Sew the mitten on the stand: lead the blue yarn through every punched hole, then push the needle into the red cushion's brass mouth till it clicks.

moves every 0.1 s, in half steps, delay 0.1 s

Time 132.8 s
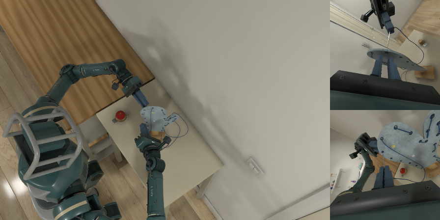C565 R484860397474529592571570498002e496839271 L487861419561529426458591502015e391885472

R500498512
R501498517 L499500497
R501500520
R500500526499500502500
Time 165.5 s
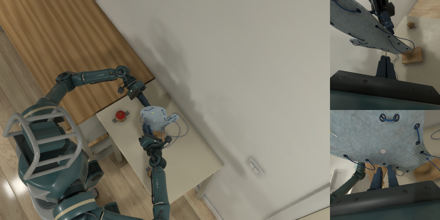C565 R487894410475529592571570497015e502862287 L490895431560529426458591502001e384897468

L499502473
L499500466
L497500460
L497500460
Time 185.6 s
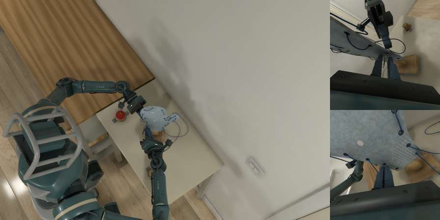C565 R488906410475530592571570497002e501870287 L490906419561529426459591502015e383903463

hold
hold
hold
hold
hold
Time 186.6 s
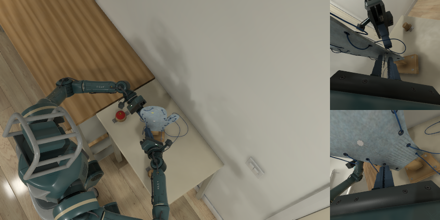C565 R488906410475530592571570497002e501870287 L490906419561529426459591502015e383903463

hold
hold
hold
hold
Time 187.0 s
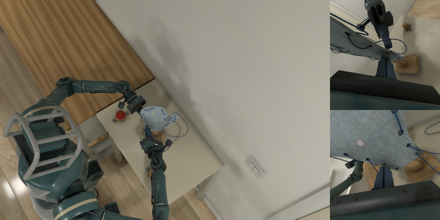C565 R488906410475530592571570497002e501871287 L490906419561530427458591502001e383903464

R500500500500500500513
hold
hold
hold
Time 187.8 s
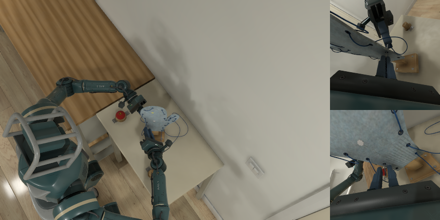C565 R488906409475530592571570497015e501871286 L490906421561530426458591502001e383903464

R500504478 L501500524
R499510476 L501500527
R500516474 L501500527
R500526478 L502500525
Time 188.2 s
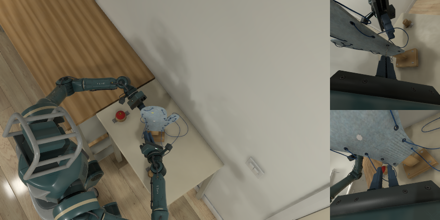C565 R488908405475530592571570497015e500872283 L491906425561530426458591502001e383902464

R500530486 L502500525
R500534493 L500500529
R499534497 L501500534
R499528502 L502498537
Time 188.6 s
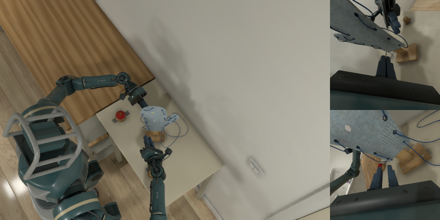C565 R488915402475530592571570497015e498878280 L491906432561530426458591502001e383901465

R501520503 L503498543
L502500549
L501500553
R500500500 L503500554
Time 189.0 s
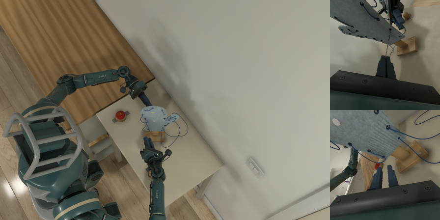C565 R488918402475530592571570497015e497880280 L491906441561530426458591502001e385900466

L504500553
L503500543
L502500530
R501500506 L500510507
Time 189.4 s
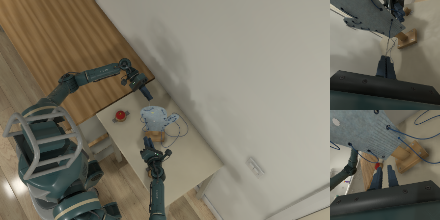C565 R488918402475530592571570497015e497880280 L492906450561530426458591502001e387898466

R501500510 L500520488
R501500517 L499532468
R500500522 L501538458498500499500
R501500524 L500540450
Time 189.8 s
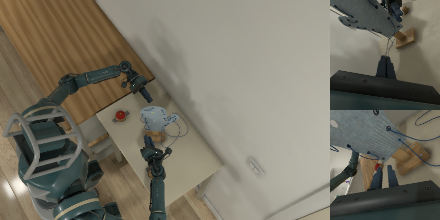C565 R488918406475530592571570497015e498880283 L492912446561529426458591502001e387901465

R502500523 L498534448
R500500519 L497524453
R501500513 L499516458
R502500508 L499508468500502500500
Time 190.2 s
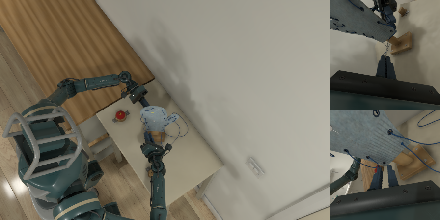C565 R489918410475530592571570497015e498881287 L491917436561529426459591502001e384905462

L499504476
L499502487
hold
hold
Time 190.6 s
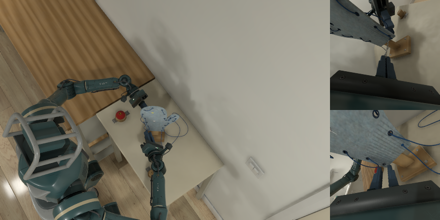C565 R489918410475530592571570497015e499881288 L491918433560529426458591502001e384906461

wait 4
L500500493
L499500487
L499502483499498502500
R499500502 L500500481
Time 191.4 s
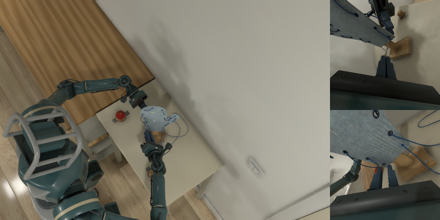C565 R489918410475530592571570497015e499881288 L491918431560529426458591502001e383906461

L500500474500500500500
L499500466
L497500460
L497500457
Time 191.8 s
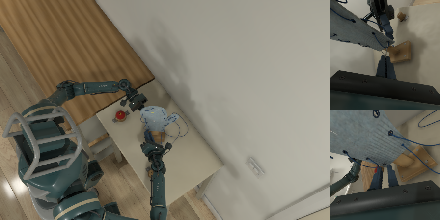C565 R489918410475530592571570497015e499881288 L491918425560529426458591502001e383907460

L499500466
L499500476
L499500487
hold
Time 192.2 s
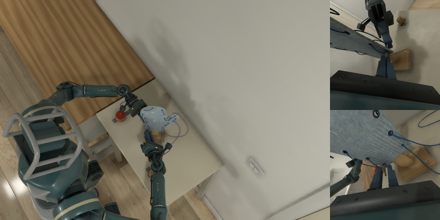C565 R489918410475530592571570497015e499881288 L491918419561529426458591502001e382908460

L500500500
hold
hold
hold
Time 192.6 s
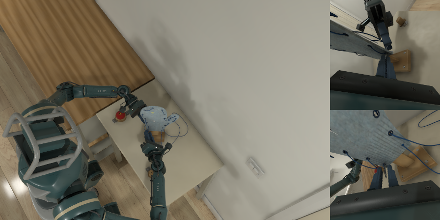C565 R489918410475530592571570497015e499881288 L491918418561529426458591502001e382908460

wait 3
R500502500
R502502501497502501485
hold
R500498500500500500500
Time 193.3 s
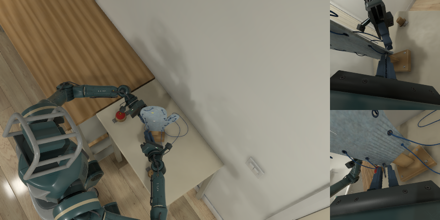C565 R489918410475530592571570496014e499880288 L491918418561529426458591502001e382908460

hold
L500500500500500500514
hold
hold
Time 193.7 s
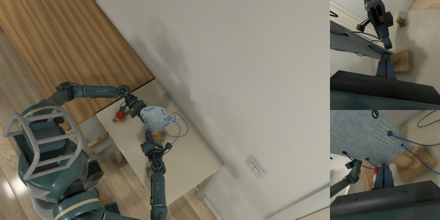C565 R489918410475530592571570496002e499880288 L491918418561529426458591502007e382908460

hold
R501500498 L501500503
R500500488 L501500510
R498500477 L501498520
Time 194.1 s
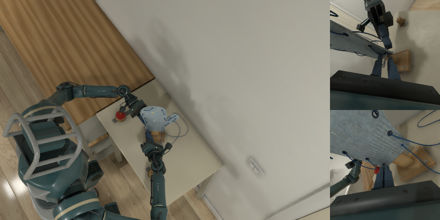C565 R489918410475530592571570496002e499880287 L491918419560529426458591502015e382908460

R496500462 L501498534
R497500450 L503496547
R499500447 L504492560
R499500447501498498500 L506490568
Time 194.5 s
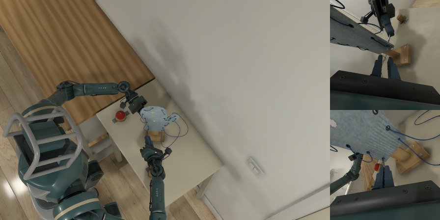C565 R488918401476530592571570496002e497880278 L491917427560529426458591502015e383906461

R503504445502490489500 L507486574
R511504440506482480500 L508484572
R520506437506478476500 L508480572
R526506438506476476500e484496466 L509476570
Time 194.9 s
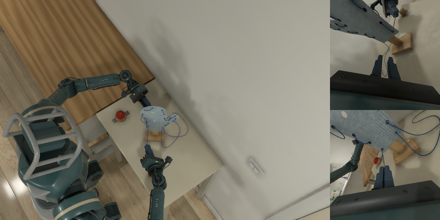C565 R489918391472531591576565502002e493880270 L492915440560529426458591502015e386903463

R530506443505478474500 L511472571
R533506443504480476500 L509472566
R535506444504482479500 L509472556
R533506450505484482500 L506476545
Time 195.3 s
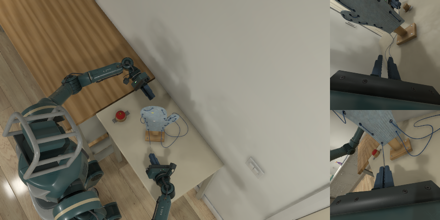C565 R495919379463533587586548519002e490880264 L494909457560529426458591501015e394896466

R532506459503486485500 L506482535
R530504465502488487500 L505486525
R525502473499492490500 L502492511
R517502478501494491500
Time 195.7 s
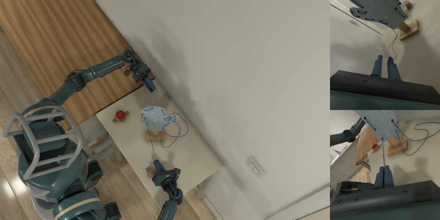C565 R501920372458534584588538528002e490879263 L495906463560529425458591501015e397893467

R503500485500490488500
R487498491504486483500
R473496494505482477500
R464494496506478473500
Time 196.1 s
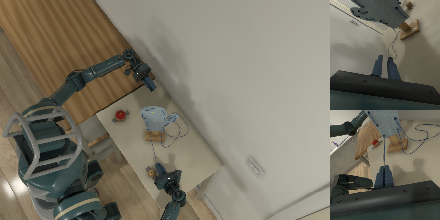C565 R500920369455537581589528536002e489879262 L495906463560529426458591502015e397893467

R459492497507474471500
R456492498507474471500
R455492499507476471500 L502500501
R453492498507476471500
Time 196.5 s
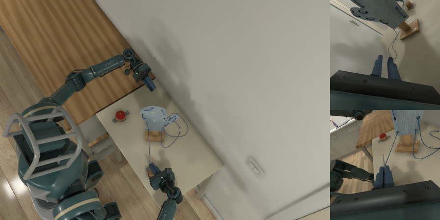C565 R491918369450544575585507553002e489877261 L495906463560529426458591502015e397893467

R450492500509474472500
R447490504508474474500
R442488508506476473500e508486505
R439488510507476471500e511484509
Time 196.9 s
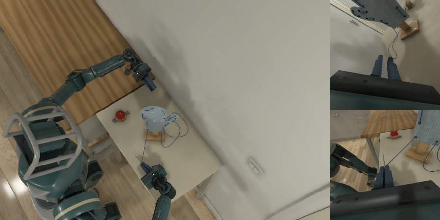C565 R480916369447551568573488567002e490875261 L495906463560529426458591502015e397893467

R438486514507476471500
R437486519506474473500
R436486525507474471500
R433486533507474471500
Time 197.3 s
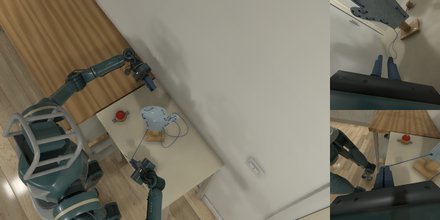C565 R467913373447559561556471578002e494873266 L495906463560529426458591502015e397893467

R433484540507476471500
R436484547506476473500
R441486554504474472500
R443488558504474472500
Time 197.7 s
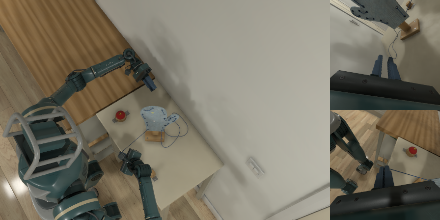C565 R456911381449566556537458583002e498872277 L495906463560529426458591502015e397893467

R449488563504474472500e521476610
R456490564506474473500e513472609
R463492567504474472500
R471494567504474472500
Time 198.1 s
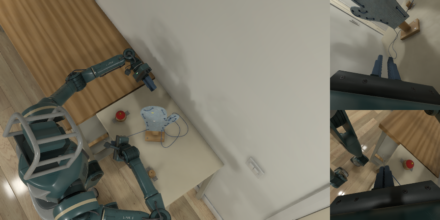C565 R446908394455574549511450586002e503867299 L495906463560529426458591502015e397893467

R481496566504474472500
R489496564506474473500
R496498562505476470500
R499500559505476470500
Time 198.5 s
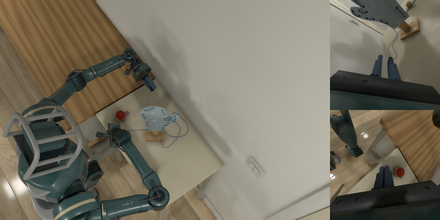C565 R441907409463582543481448583002e500861324 L495906463560529426458591502015e397893466

R504500555504476472500
R508500550503476471500
R510500547503476471500
R513500542503476471500
